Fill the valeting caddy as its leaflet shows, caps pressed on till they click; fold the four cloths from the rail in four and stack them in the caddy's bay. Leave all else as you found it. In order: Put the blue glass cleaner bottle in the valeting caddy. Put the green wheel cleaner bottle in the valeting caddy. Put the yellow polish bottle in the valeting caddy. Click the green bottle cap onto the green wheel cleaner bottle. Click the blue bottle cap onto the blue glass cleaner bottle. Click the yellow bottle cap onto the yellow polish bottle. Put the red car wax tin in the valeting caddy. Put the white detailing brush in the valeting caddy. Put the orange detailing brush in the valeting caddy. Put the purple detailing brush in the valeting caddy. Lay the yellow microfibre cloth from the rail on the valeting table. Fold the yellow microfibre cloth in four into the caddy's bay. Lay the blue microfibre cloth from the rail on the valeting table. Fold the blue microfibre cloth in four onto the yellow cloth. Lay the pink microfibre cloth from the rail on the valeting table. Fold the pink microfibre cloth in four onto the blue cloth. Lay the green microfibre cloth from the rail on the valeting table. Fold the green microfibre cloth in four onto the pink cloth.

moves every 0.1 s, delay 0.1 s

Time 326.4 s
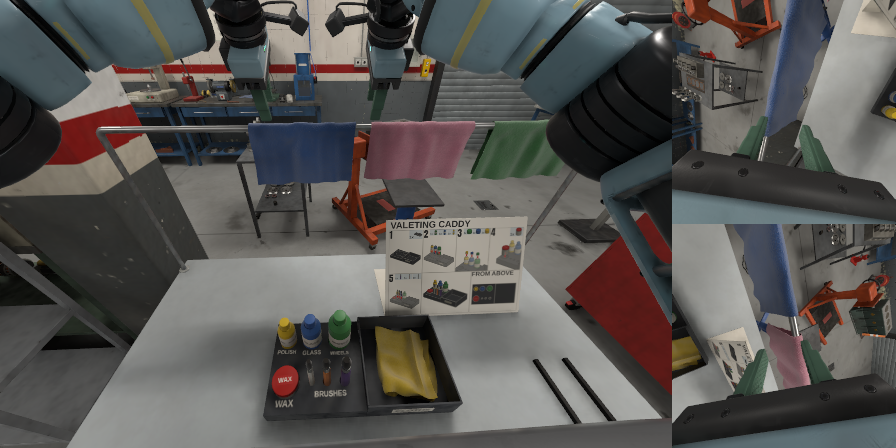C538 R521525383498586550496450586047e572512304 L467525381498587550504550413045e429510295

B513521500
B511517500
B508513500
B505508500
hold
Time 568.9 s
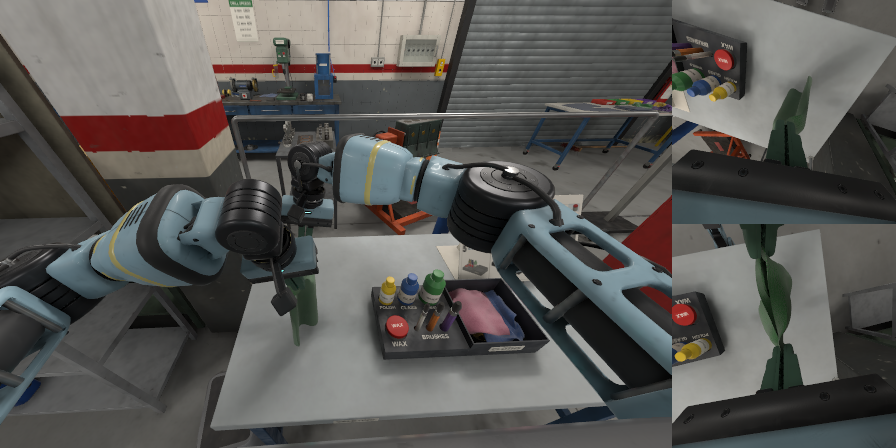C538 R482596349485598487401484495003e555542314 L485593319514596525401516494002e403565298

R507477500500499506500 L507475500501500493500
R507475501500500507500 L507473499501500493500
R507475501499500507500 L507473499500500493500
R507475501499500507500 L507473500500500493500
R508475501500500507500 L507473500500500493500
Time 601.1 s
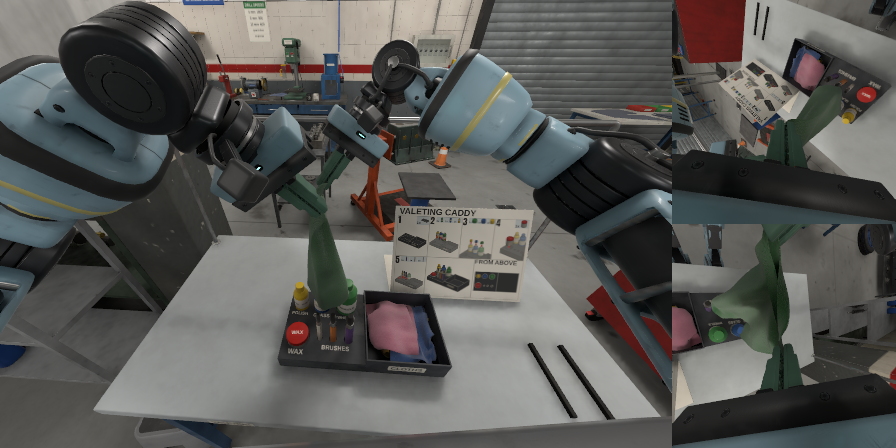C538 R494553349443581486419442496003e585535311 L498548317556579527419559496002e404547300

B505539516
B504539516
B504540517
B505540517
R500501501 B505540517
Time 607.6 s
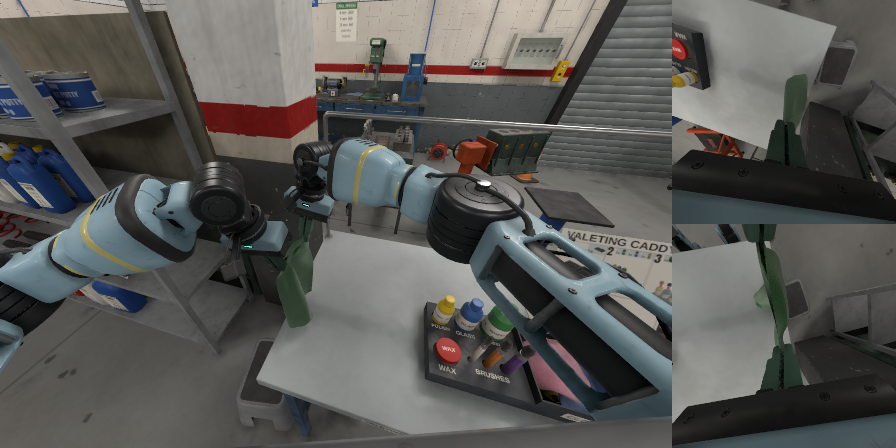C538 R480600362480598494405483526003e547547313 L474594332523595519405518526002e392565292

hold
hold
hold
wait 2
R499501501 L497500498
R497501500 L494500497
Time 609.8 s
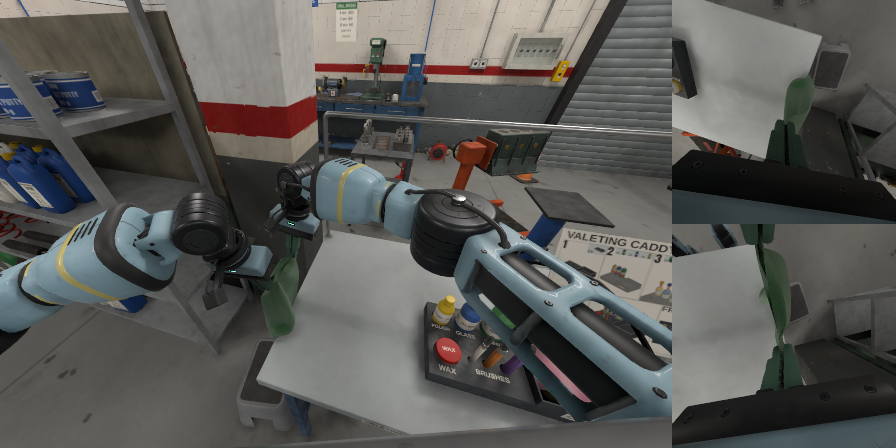C538 R472610357482598494405484526003e541552311 L466605327521596519405516526002e384569285

R515516497499500498500 L515516496500500502500
R516517497499500498500 L516516496500500502500
R516517497500500498500 L516516496500500502500
R516516497500500498500e513502502 L516517496501500502500
R516516497500500498500e512502502 L517517495
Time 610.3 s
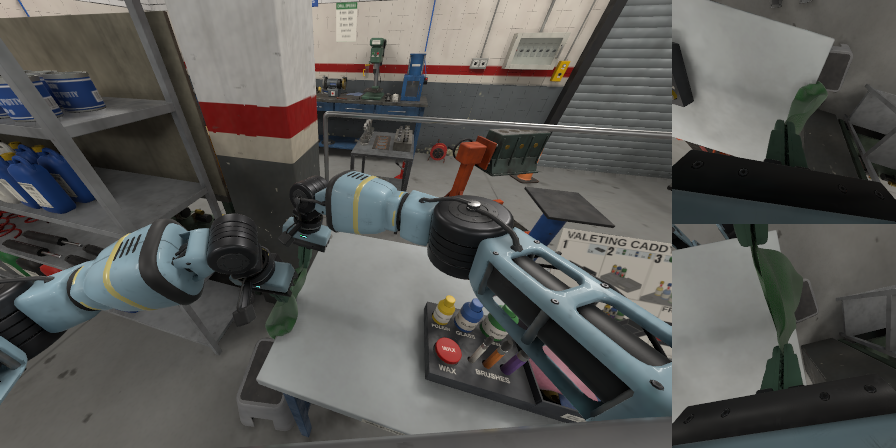C538 R480618355485599493404487526003e549555313 L475614325518596520404513526002e391573289

R517516496499500497500 L518517495500500501500
R518518496499500497500 L518518495
R518516496499500497500 L519517495
R518515496499500496500 L520517495
R519516495499500496500 L521517495
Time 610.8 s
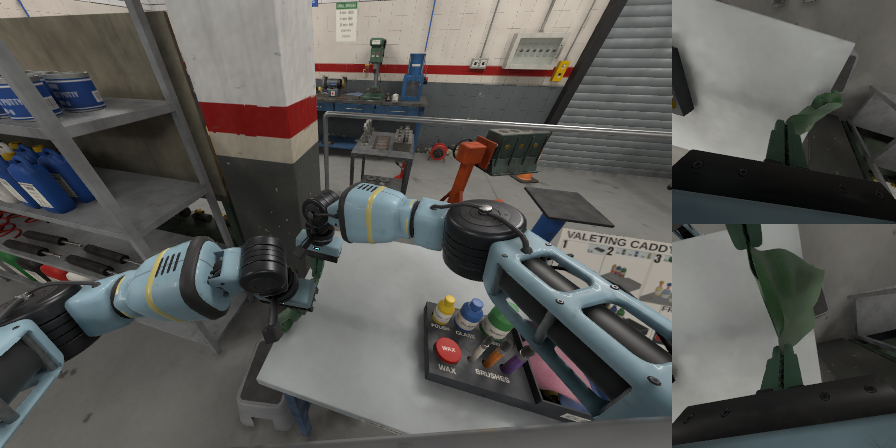C538 R489627353490599492404492526003e555557314 L484623322517596520404511526002e399579292

R520516495499500496500 L521518495500500499500
R520516495499500497500 L521518494
R519516495499500497500 L521517494
R519516495499500496500 L521517495500500499500
R519515495499500496500 L520517495e516508503
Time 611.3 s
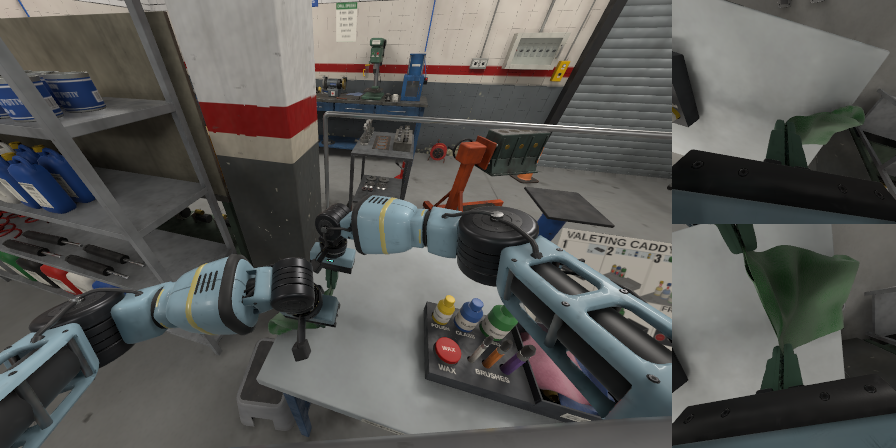C538 R499636351496599490404499526003e562561314 L495632320518596520404512526002e408585294

R519515495499500496500 L520517494499500499500
R519515495499500496500 L521516495
R520513495499500496500 L522515495
R522513494499500497500 L523514494500500499500
R523511494499500497500 L523513493
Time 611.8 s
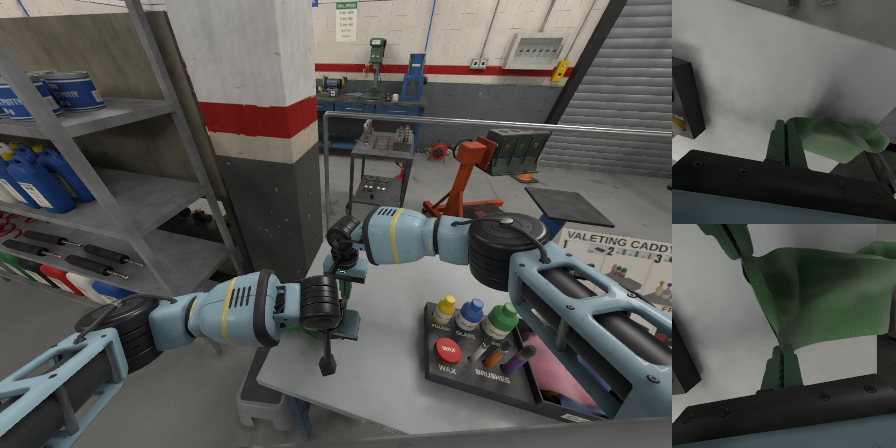C538 R509643348503599488404506526003e568563313 L507641317519596519404514526002e418590295

R523510494499500497500 L524512494500500498500
R523508494499500496500 L525509494
R524507493499500496500 L525509493499500498500
R525506493499500497500 L525508493499500498500
R526506494499500497500 L526508493500500498500
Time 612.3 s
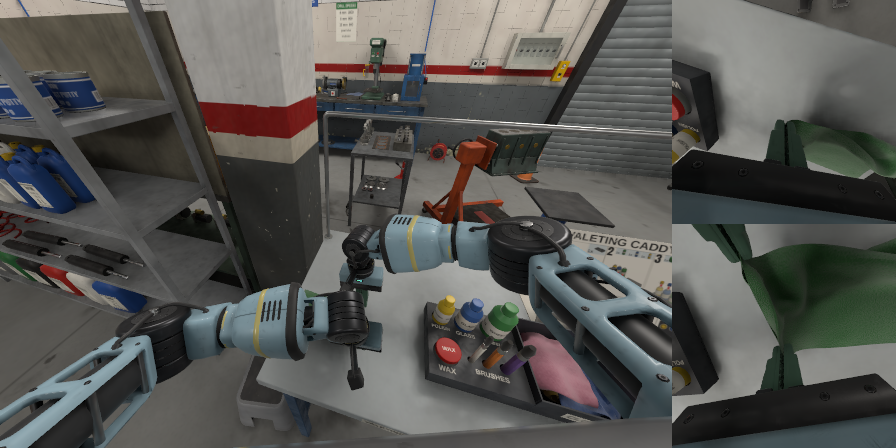C538 R522648344509599487404512526003e576564313 L520646313522596518405517526002e429595294

R525507493499500497500 L526507493500500498500e521503499
R525507493499500496500 L526507493499500498500
R525506493499500496500 L525507494499500498500
R525506493499500497500 L526508493500500498500
R525506493499500497500 L526508493500500498500
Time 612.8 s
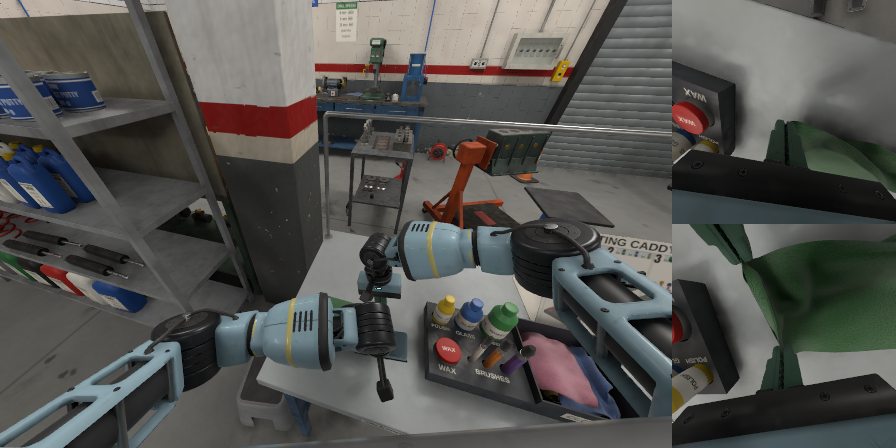C538 R536652341515598485405518526003e585564311 L534650309525595518405520526002e441598293

R525506493499500497500 L525508493499501498500
R522506494499500497500 L523507494500501498500
R519505495499500497500e508497498 L520505495500500498500
R514503496 L514504496
R508501498500500499500 L508502498
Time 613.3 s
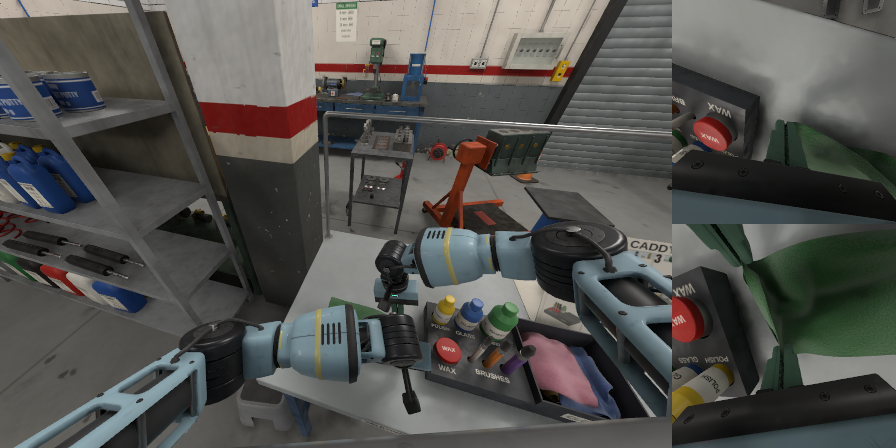C538 R548655337520597484406523526003e592564309 L546654306528594517406524526002e452601290

R504501499500500499500 L504501499500500499500
hold
hold
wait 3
R500499501
hold
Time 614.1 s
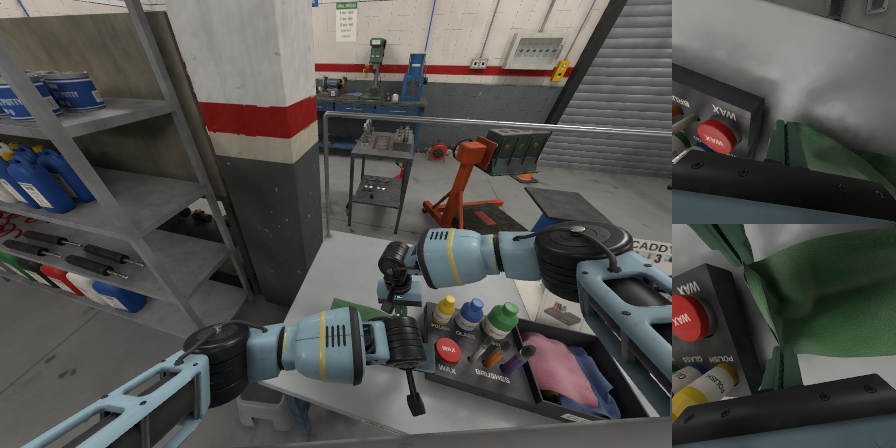C538 R549655337520597484406524526003e593563308 L548654306529594517407524526002e454601289

hold
hold
R500502500500500501500 L500502500500500501500
R500505500501500503500 L500505500501500503500
R500507499501500504500 L500508499501500505500
R500509499501500505500 L500509499501500506500
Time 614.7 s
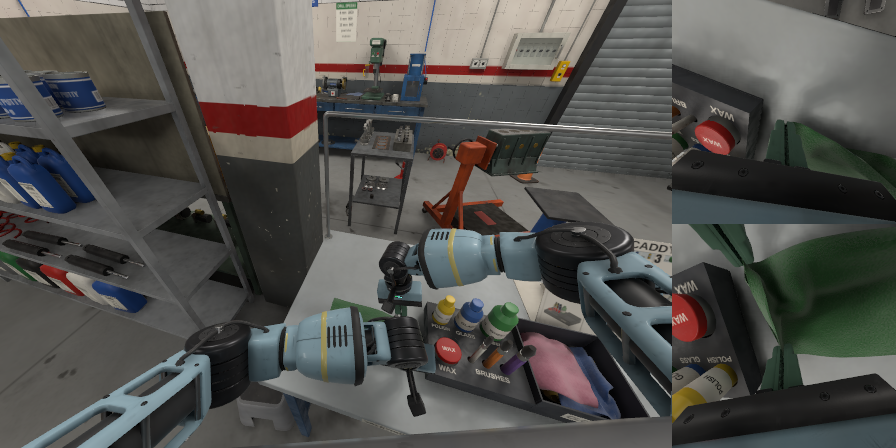C538 R549656337518597484406522526003e594564308 L548655306527595518406522526002e455601289

R500510499502500506500 L500510499502500506500
R500510499502500506500 L500511499502500506500
R500508500501500505500 L501509499501500505500
R500506500501500503500 L500506499
R500503500501500502500 L500503499500501501500
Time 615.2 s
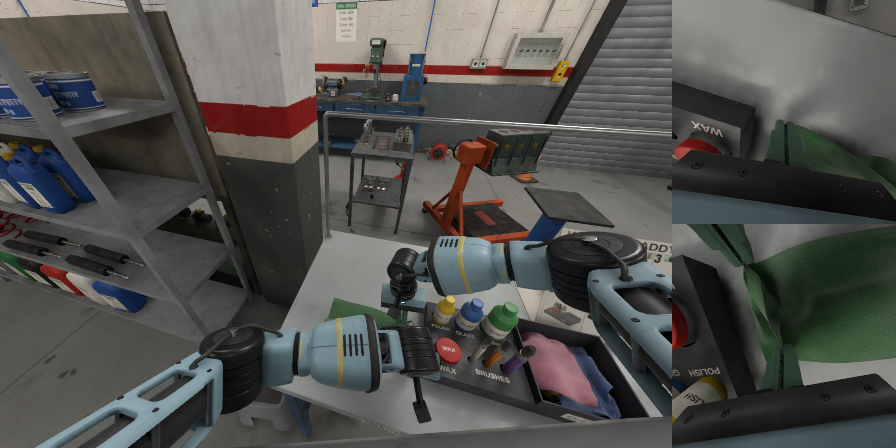C538 R549660337509599487404512526003e598567306 L548661306517596520404512526002e461601287

L499501500
L500500500500500501500e501496502
hold
hold
hold
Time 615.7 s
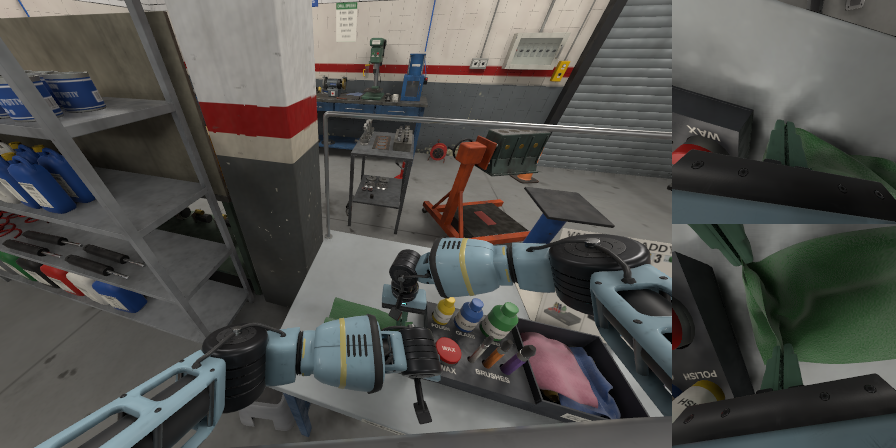C538 R549661337507599488404510526003e599567305 L548661306516597520404510527002e462600288

L500500500500500500522
hold
hold
hold
hold
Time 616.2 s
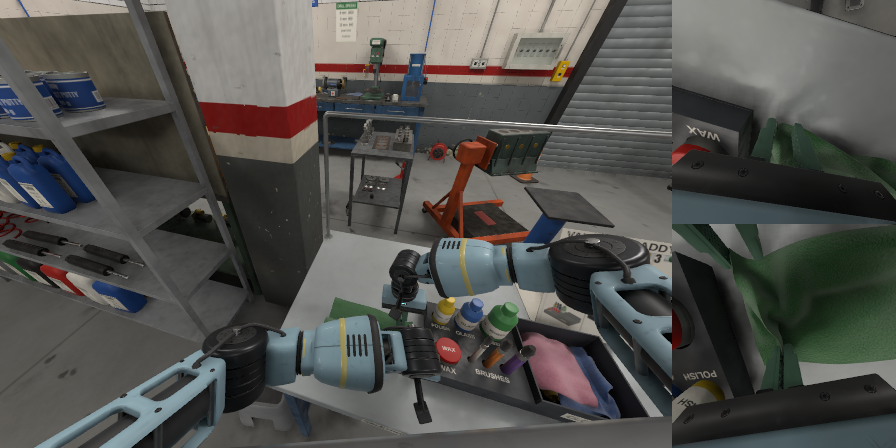C538 R549661337507599487404510526003e599567305 L548661306516597520404510526024e462600288

hold
L499498500
L499495499501500500503
L498490498
L497485497501500499504
L496482497
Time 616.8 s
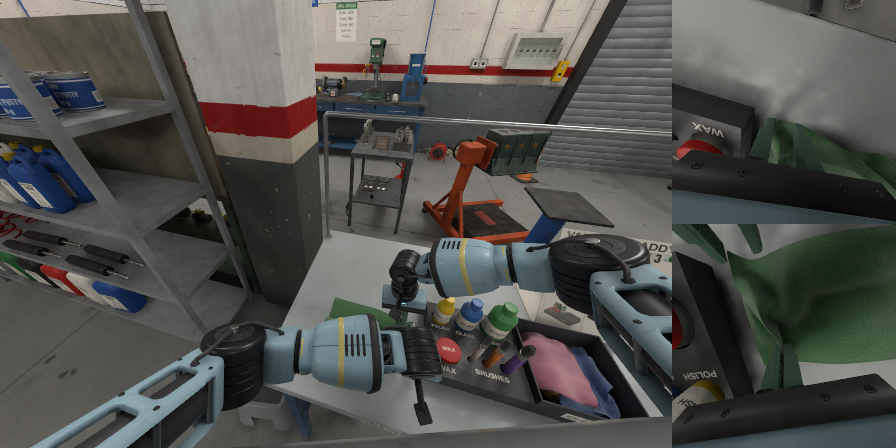C538 R549661337507599487404510526003e599567305 L547658305516596521404510527030e461600288

L494481498501498500503
L489484499501492501500
L484488500500487502503
L482490501500484503500e494499503
L480490502500483503504e494499503
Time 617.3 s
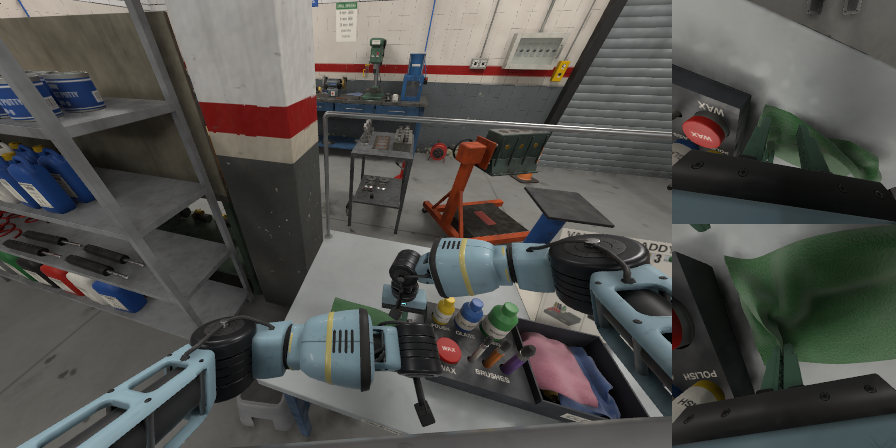C538 R549661337507599487404510526003e599567305 L541650304512596524401509514036e457599290

L479491502500483502500e492500502
L480491502500484502503
L480490502500484503500
L480491502500484503503
L480491501500483503500
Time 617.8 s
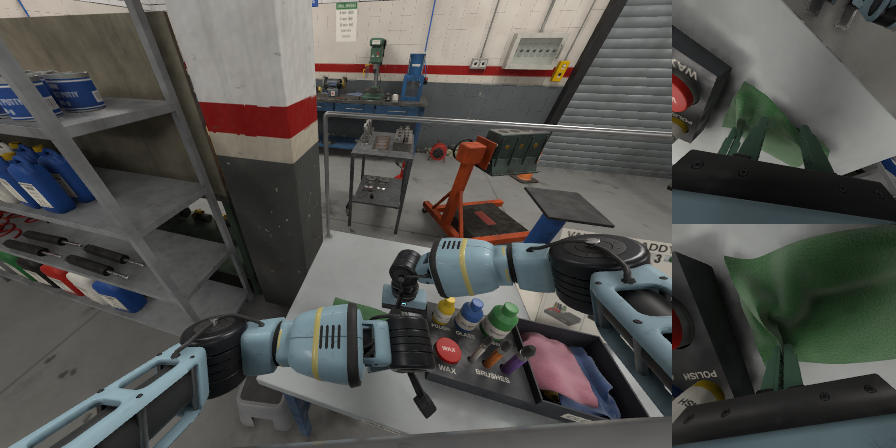C538 R549661337507599487404510526003e599567305 L530645305499597526402504483046e453599291

L480491501500483502504e493496504
L480491502500484502500e492489509
L482492504500485502500e492487510
L484495506500485499500e489489509
L486497509500484495500e484490508
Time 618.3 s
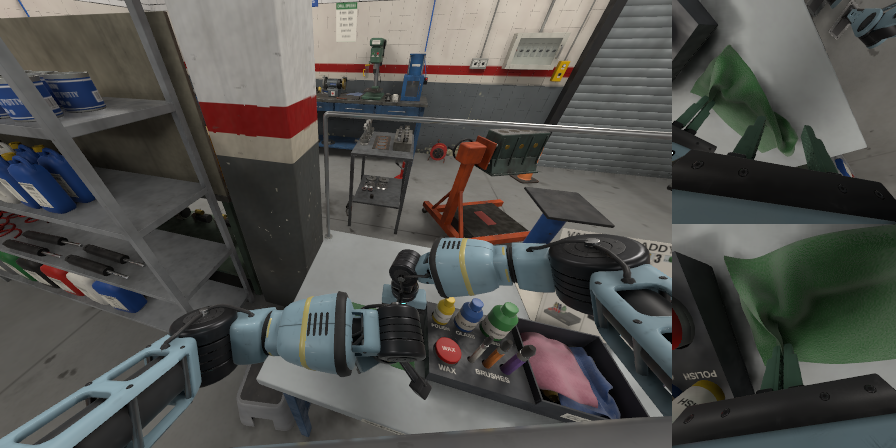C538 R549661337507599487404510526003e599567305 L520640307489596524411501455050e449596294

L488498510500485493500e482491508
L489498511500485493504e482491506
L488500511499485494500e483497503
L489499512499485493503
L488500511500485493500
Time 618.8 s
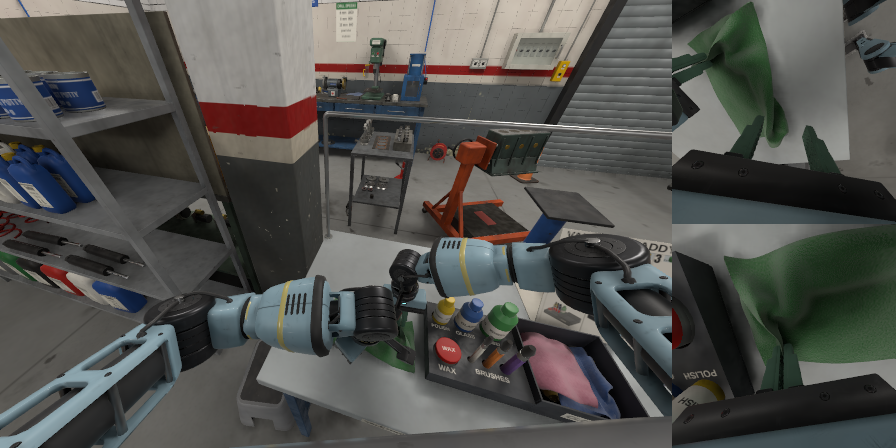C538 R549661337507599488404510526003e599567305 L513639312493598521428510431056e440591297

L488499512500485493500
L488499512500485494500
L488500511500485494503
L489500511500485493500
L489500512500486493500
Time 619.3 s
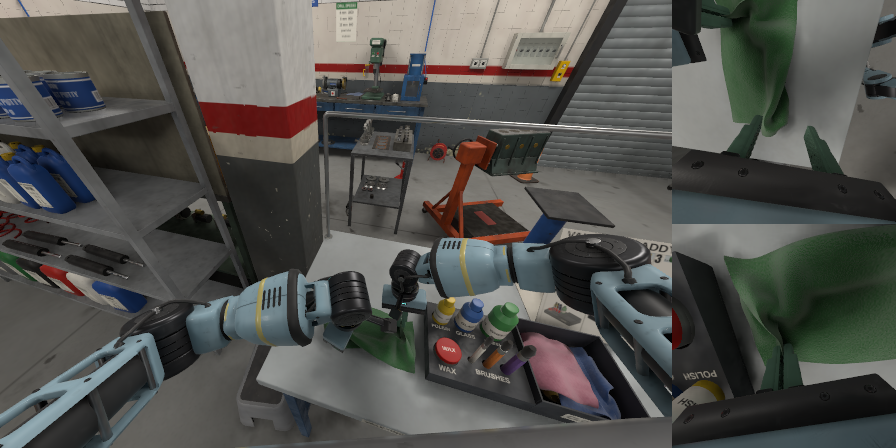C538 R549661337507599487404510526003e599567305 L507639318500598520453517414059e432595295

L489499511500487494500e487501497
L491499509500488495500
L494499507500492497500
L496500504500495498500
hold
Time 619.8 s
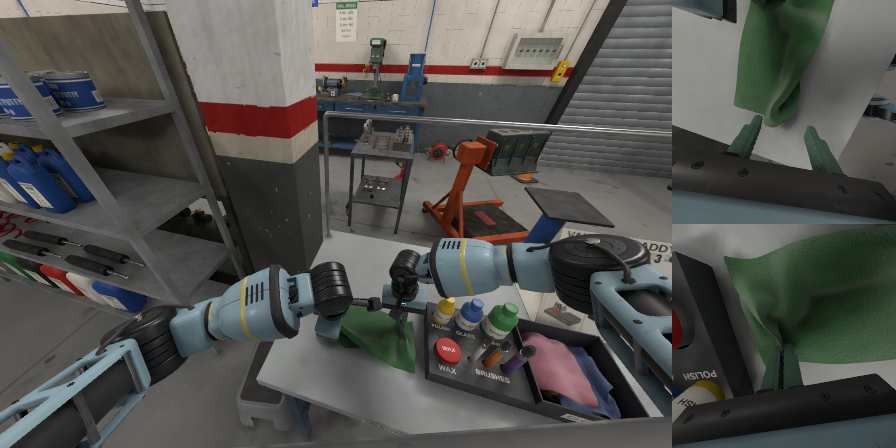C538 R549661337507599487404510526003e599567305 L503638323505598520472521406059e426596293

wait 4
L501500500
hold
hold
hold
R500500500500500500519
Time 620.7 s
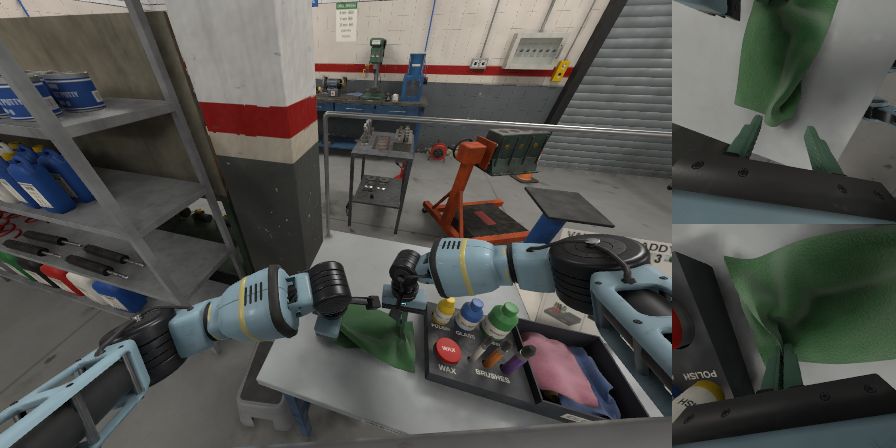C538 R549661337507599487404510526003e599567305 L503639323506598520474521406059e425597292

hold
hold
hold
hold
hold
R500498500 L500503500502500500500
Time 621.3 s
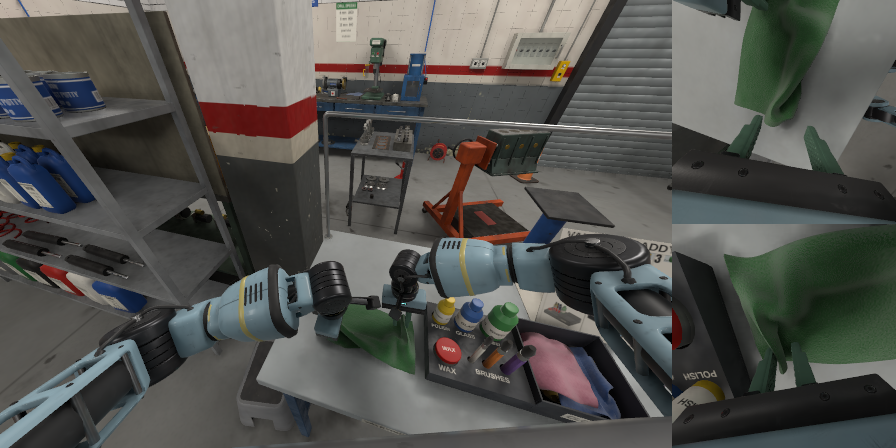C538 R549661337507599487404510526022e599567305 L503638323506598520474521406059e425597292

R500496500500500501503 L500506501504500499496
R499492501501500503500 L499510503507500498500
R499489501501500504500 L499513505509500497495
R499487500501500504500 L499514505511500497500
R500487500501500504500 L499515505511500497497
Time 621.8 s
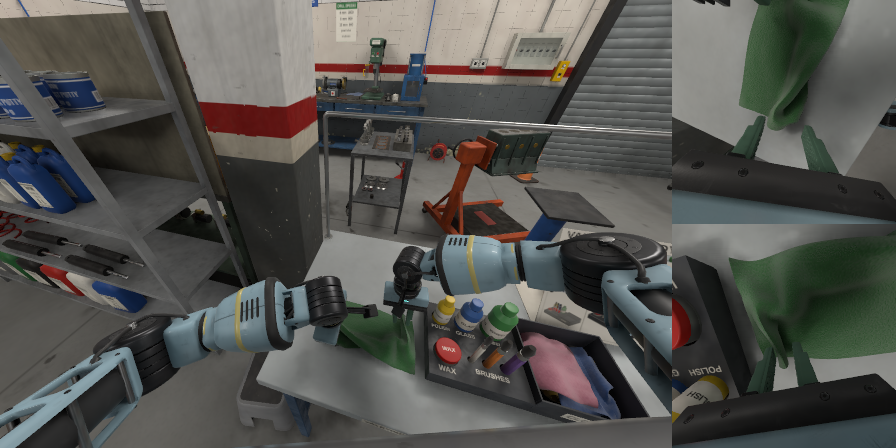C538 R549657337503599488404506526025e601565305 L503643325509595531475532409051e423599290

R499488501501500504500 L500513505511500497500e493512488
R498490501501500504505 L500513505510500498500e496516485
R497492501 L499512505506500499500e499512489
R497492501500501501503 L499511505
R496493502 L500510505
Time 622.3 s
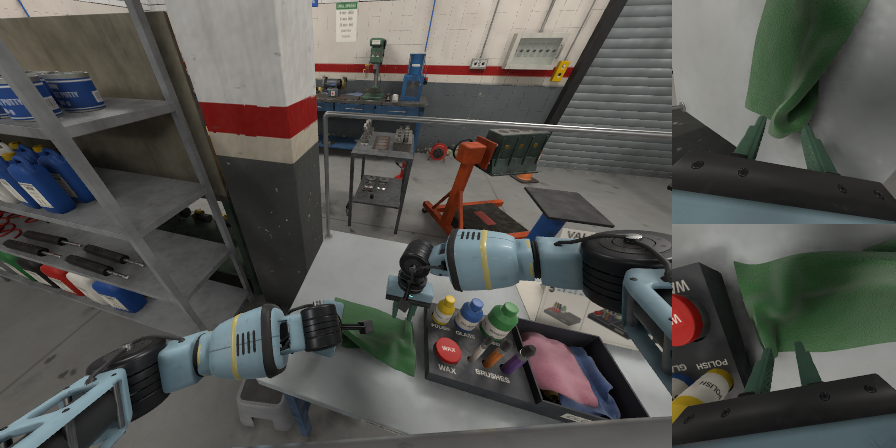C538 R548652338497599490404500526033e606563303 L502650328512588545476547415048e420606284

R496494501500500500503 L501509504
R496495501 L501509503
R496494501500500500503 L501508504500500500497
R496494501 L501509504
R496495501 L501508503
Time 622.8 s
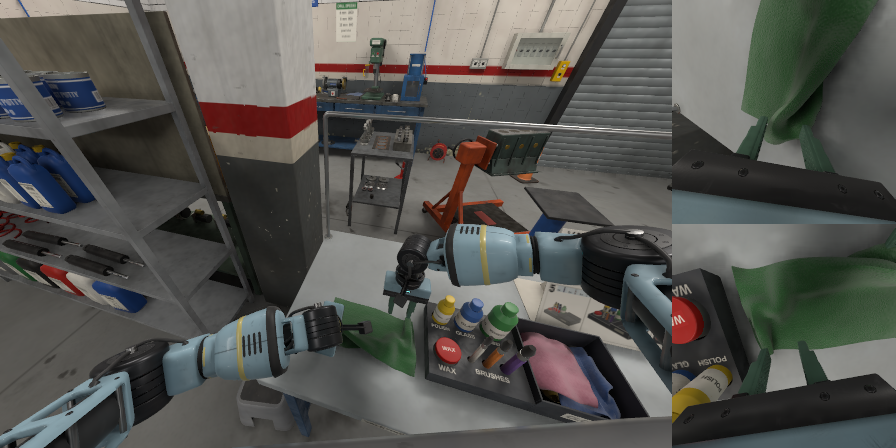C538 R546648338497599490404500527039e605561303 L503655330512588545477547415045e421607283

R496496501 L501506502
L500504502
L500502501
R500500500
hold
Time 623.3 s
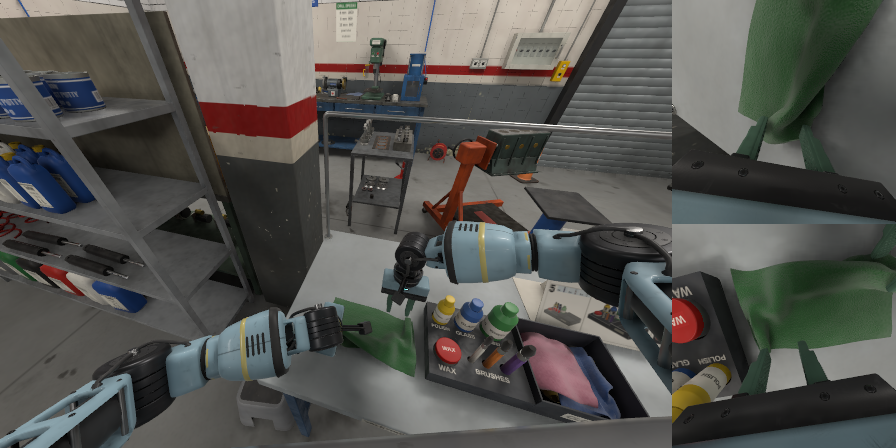C538 R545647339497599490404500527039e604561304 L503658331513588545477547415045e422608283

hold
L500500500500500500494
hold
L500500500500500500494
hold
L500500500500500500494
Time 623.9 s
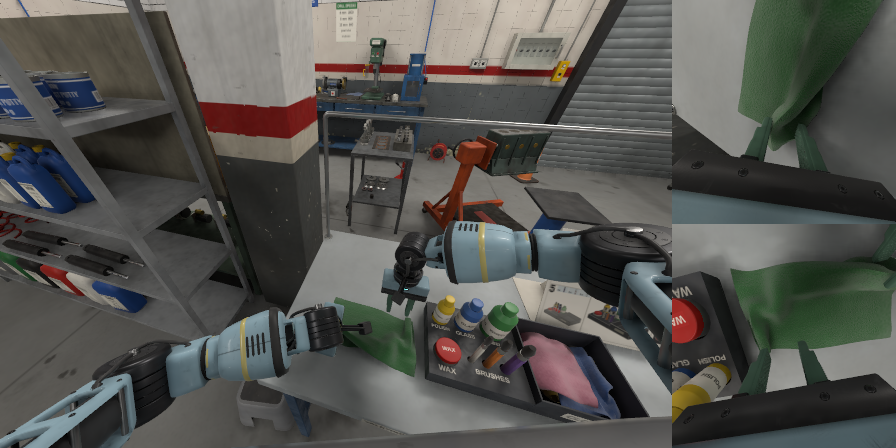C538 R545647339497599490404500527039e604561304 L503658331513588545477547415033e422608283

hold
L500500500500500500494
hold
L500500500500500500494
hold
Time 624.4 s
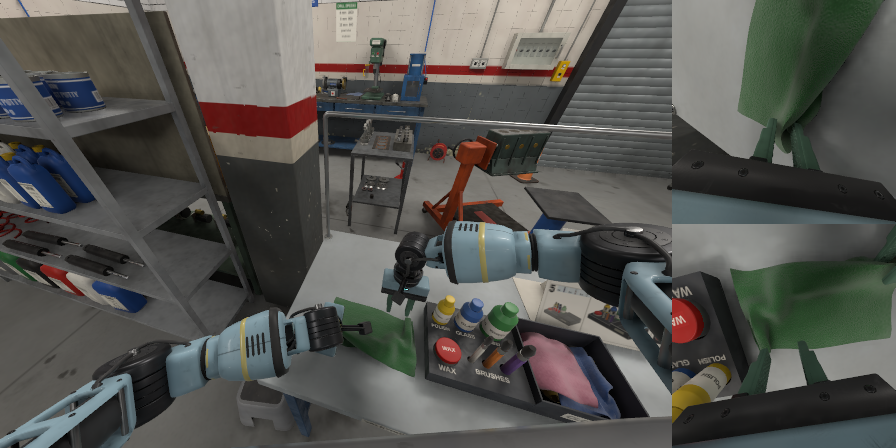C538 R545647339497599490404500527039e604561304 L503658331513588545477547415015e422608283

L500500500500500500494
hold
L500500500500500500497
hold
L500500500500500500497
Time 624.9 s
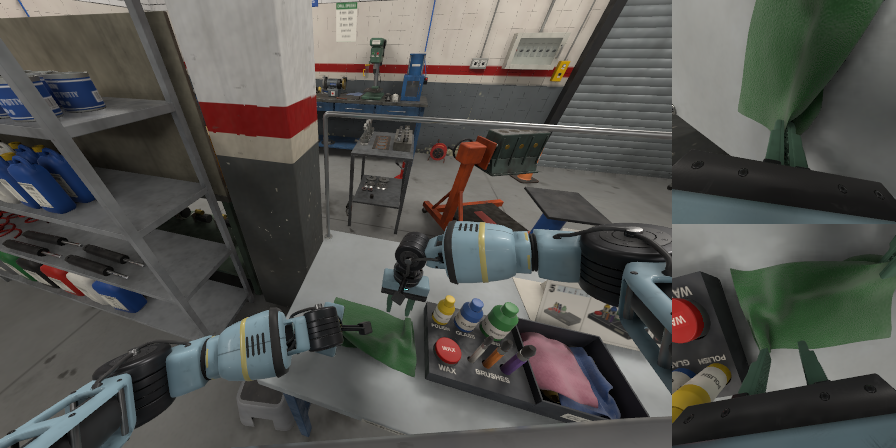C538 R545647339497599490404500527039e604561304 L503658331513588545477547415003e422608283

hold
hold
L500500500500500500504
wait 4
L499499499501500500500
L497499498502500500500
L494498495503500499500
L492497493505500499500e488507489
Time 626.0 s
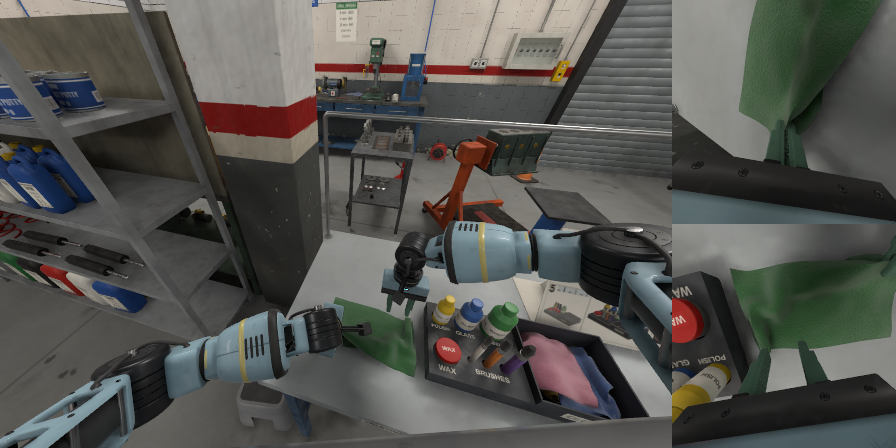C538 R545647339497599490404500527039e604561304 L503657331513588546477548415002e421608282

L491497492506500499500e488509485
L491498491505500499500e488509484
L490498492505500498500e488509484
L491500491505500498500e488509484
L491500492505500499500e490509485
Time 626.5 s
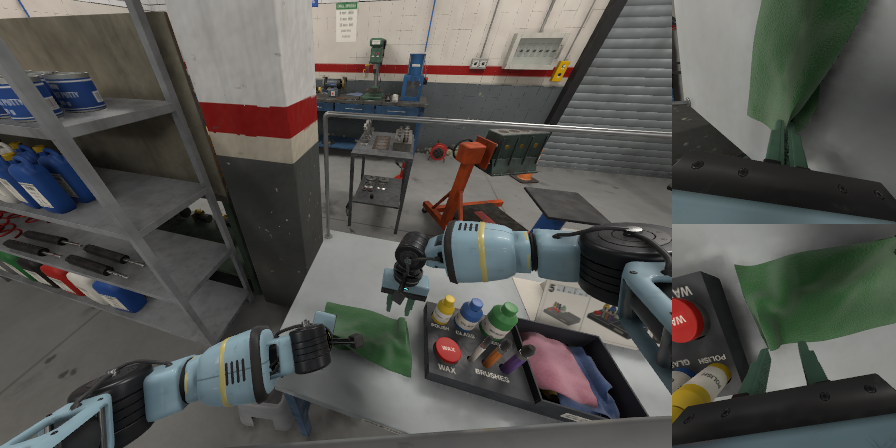C538 R545647339497599490404500527039e604561304 L498656326515583554478556420002e415612275

L491500492504500500500e491507485
R500500500 L491504491502500500500e492507484
L491504492502500499500e492507484
L491506492503500499500e492507483
L491505492503500500500e492507483
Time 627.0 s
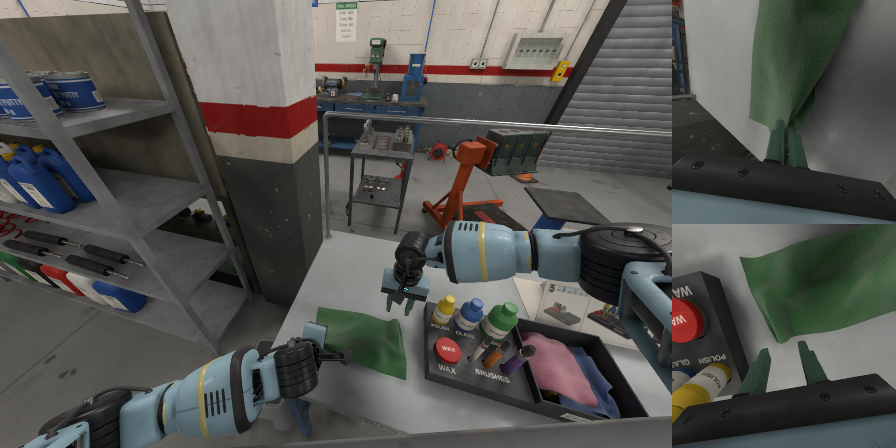C538 R545647339497599490404500527039e604560304 L493657322517579559479561424002e409616267

L491504492503500500500e493506484
L493505492e494506484
L493505493e495505485
L494504494e496504487
L496504494
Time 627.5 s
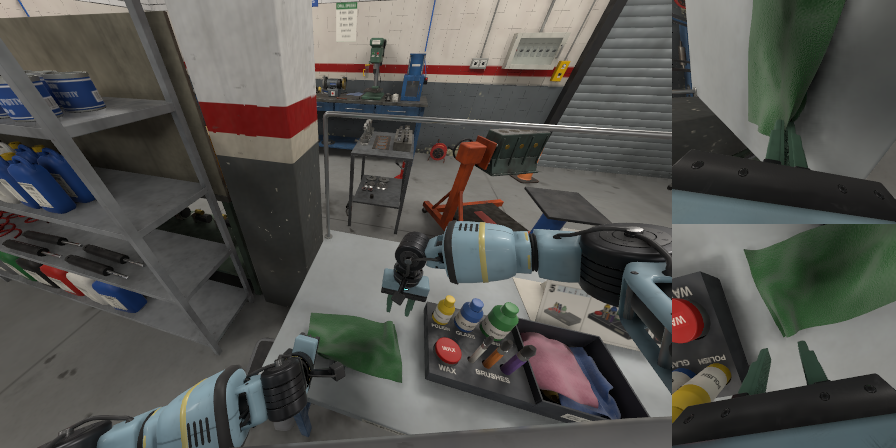C538 R545647339497599490404500527039e604560304 L489660318517577562479564426002e406619258

L498502497
hold
L499501499
hold
L500501500
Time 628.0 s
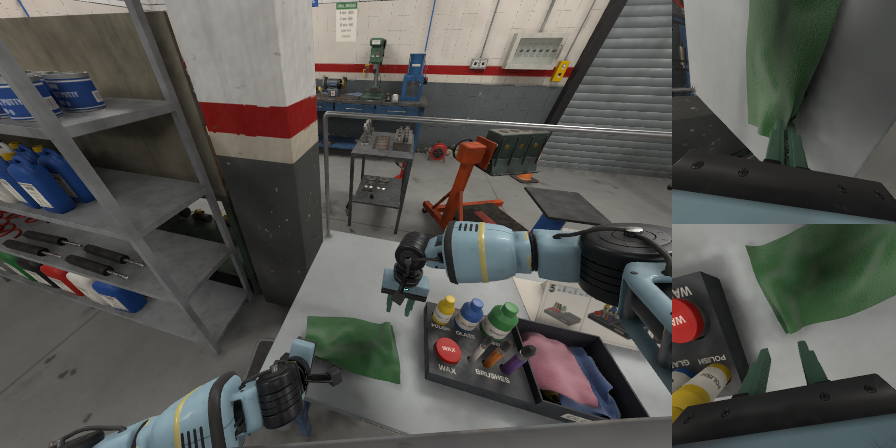C538 R545647339497599490404500527039e604561304 L488660316517577562479564426002e405620256

hold
L500501501500500500518
hold
hold
L500499500
hold
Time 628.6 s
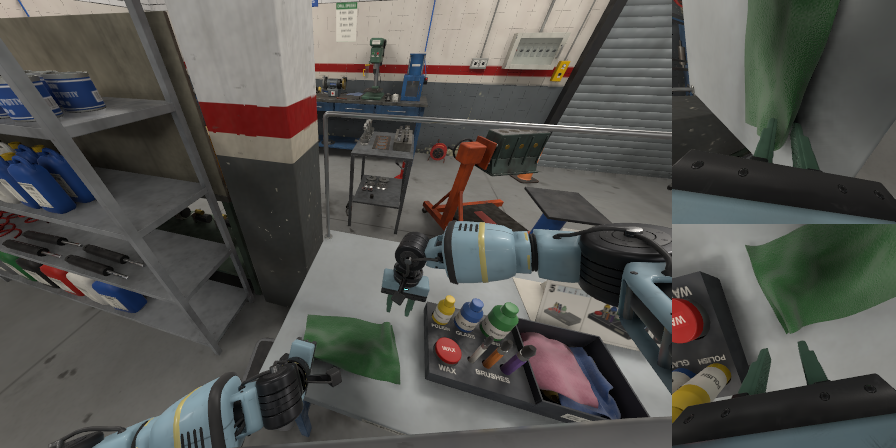C538 R545647339497599490404500527039e604561304 L488661316517577562479564426020e405620255

hold
hold
L500499498
R500500500500500500503 L499497496
L498495492
L497493489500500500503
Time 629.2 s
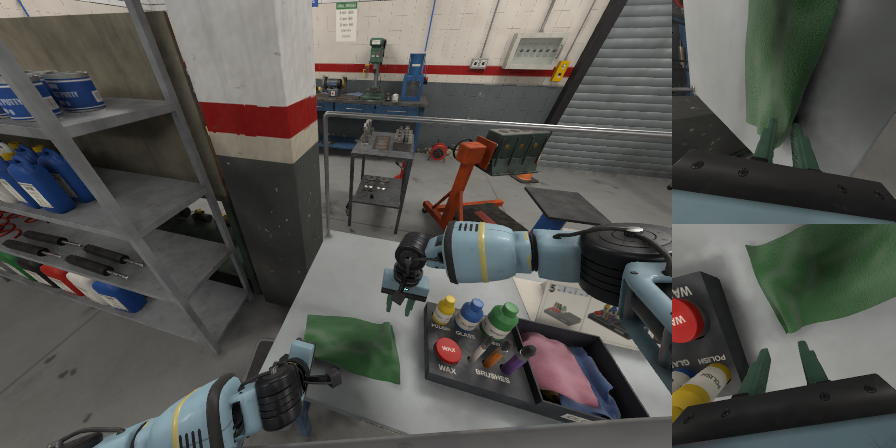C538 R545647339497599490404500527042e604560304 L488660315517577562479564426020e404620255

R499500500500499500500 L498492488499501502500
L499492490497502505500
R499500500499497500500 L502493493495503509500
R499500500499496500503 L505493497493504513503e516498521
R498500500500496500500 L506493498492505514500e520497525
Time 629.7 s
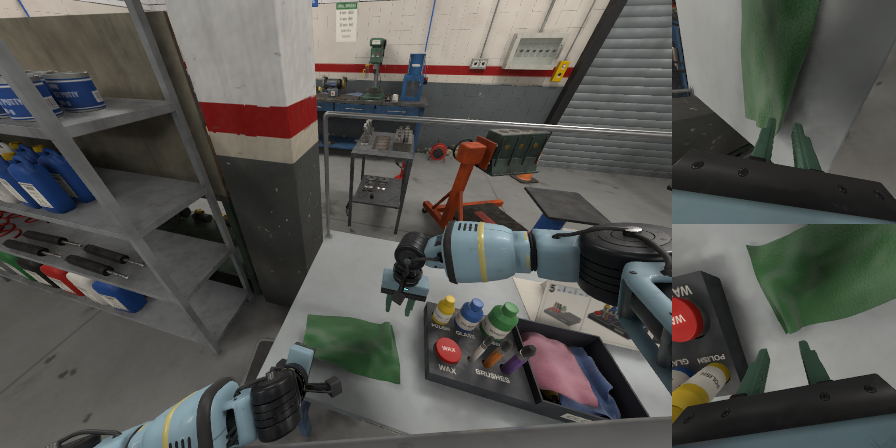C538 R544647339497599490403500525042e604561304 L487656310513580558473560425023e405620256

R498500500500497500500 L505492498492506514500
R498501500500497500500 L504493498492506514500
R498499500500496500500 L505492499492505514505
R498500500499496500500 L505492498492505514500
R499500500499497500504 L505492497492505514500
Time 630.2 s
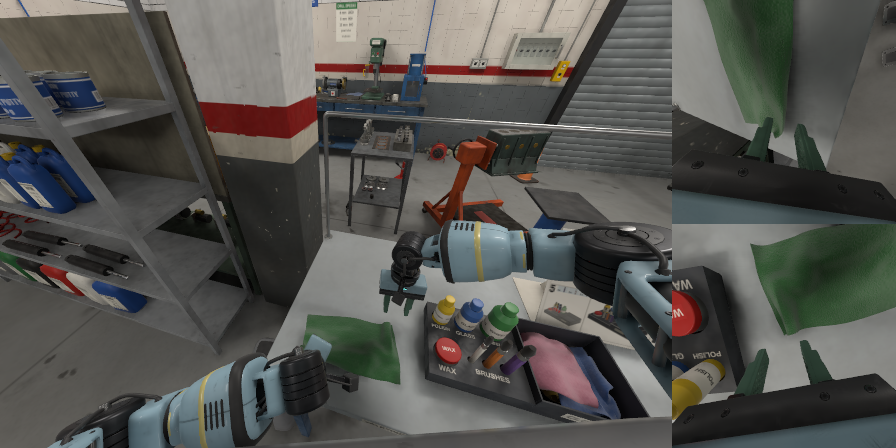C538 R543647339498599489402500518045e603561305 L489652309496588546451539422031e417618267

R499500500500496500500 L505492498492506514500e523492519
R498500500500496500500 L506492498492506513504e521487523
R498500500500497500500 L507492498493506512500e516470539
R498501500500497500500 L507493499494505512500e514459546
R498500501500497500500 L506493500494506510500e515462537
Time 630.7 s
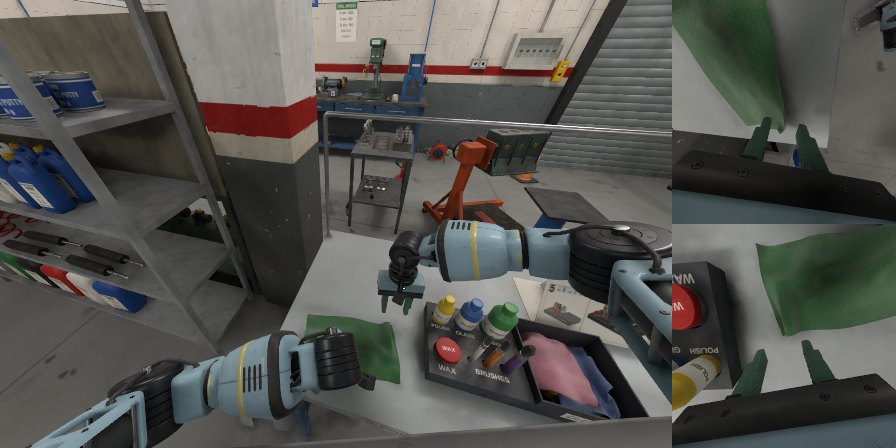C538 R542647339499599488401500511049e601561305 L492648308478591536436514425035e428611281

R498500500499498500503 L510494499494508507504e515472524
R498500499499499500500 L514496499495512504500e513479517
R497500499500499500500 L518498499495515500500e510480515
R497501499 L520500499495516498500e507480514
L521500500496516497503e508480512
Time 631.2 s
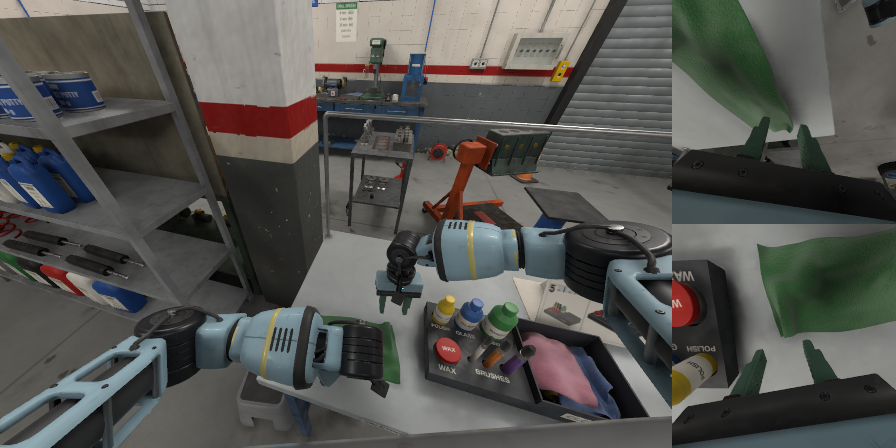C538 R541647338499599488400500508052e600561306 L498645307473591532422499438039e435596295

R498500500 L521500500496516497500e507484509
R497500499 L521500499496516497500e507490505
R497501499 L521501498496517498500
R497501499500500500503 L521500499496517498505
R498501499 L523501499496516498500
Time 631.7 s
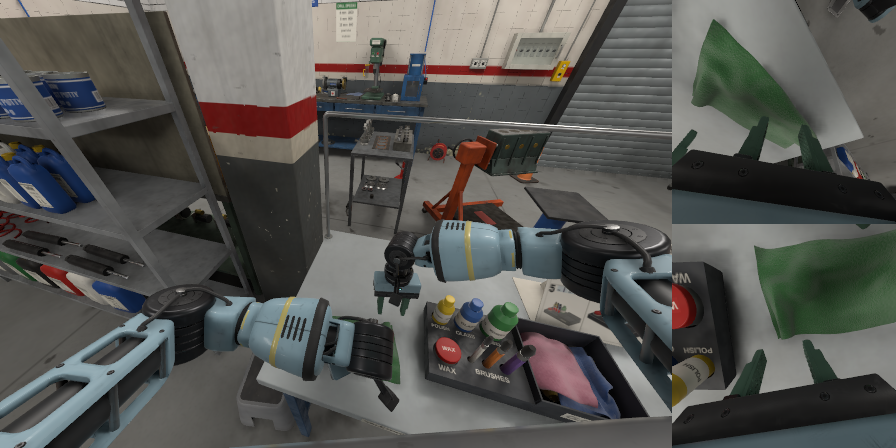C538 R540647338499599488400500508052e599561306 L509646307486594532407499464042e439588299

R498501499 L526502499496516498503
R498500499 L531503498496515498500
R498501499 L536503498497515499503
R499501499 L537504498497514500500e529496498
R499501498 L534504498497512500500e527496498
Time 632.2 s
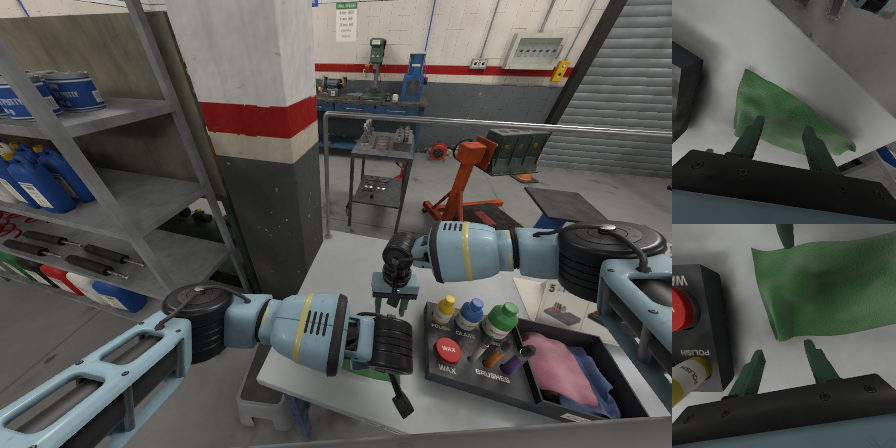C538 R539647338499599488400500508055e599562307 L524647306497596527400500492053e448587299

L526503499498509499500e520497497
L516502499499506499500
L509501499500504500500
hold
hold
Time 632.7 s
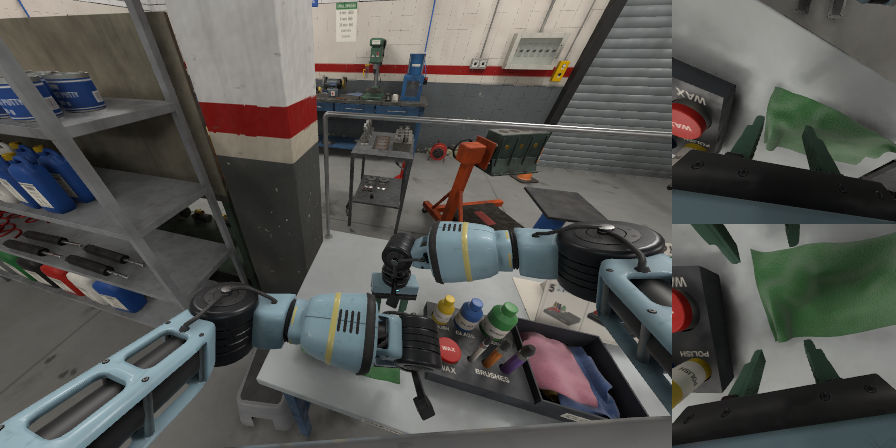C538 R538648337499599488400500508055e598562307 L536648305502597524400500508053e458586297

R500500500
hold
hold
R500502499 L500502500
R500505498 L501505499500502500500
R499510496499500501500 L502510498501504500500
